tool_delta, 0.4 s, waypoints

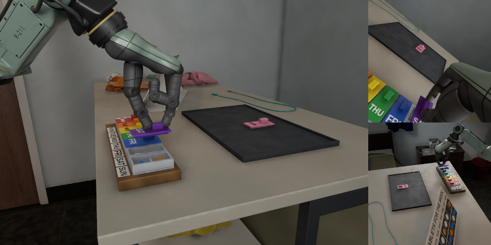R -56 137 482, 1 100 0, 95 -1 32, 6, tips 19 39 149, 21 75 150, 9 54 77, -14 52 68. Base. Camera 230, -1 29 96, 100 3 0

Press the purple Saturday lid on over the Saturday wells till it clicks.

R498492510501500500494t501515496i502485496m500500499r500500500 B500500500
